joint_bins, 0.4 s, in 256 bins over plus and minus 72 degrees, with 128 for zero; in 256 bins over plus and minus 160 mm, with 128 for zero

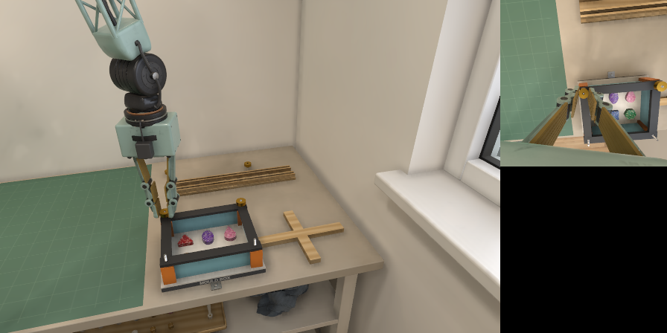R joints -5 38 126 0 16 -35, 635 55 906, 0 0 -100, 65 -76 0, 24. Torso joints 167. Base. Camera 263 -578 1404, 65 58 -48, 66 -75 -3

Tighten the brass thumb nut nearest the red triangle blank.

128 128 128 128 128 191 0 128 128 128 128
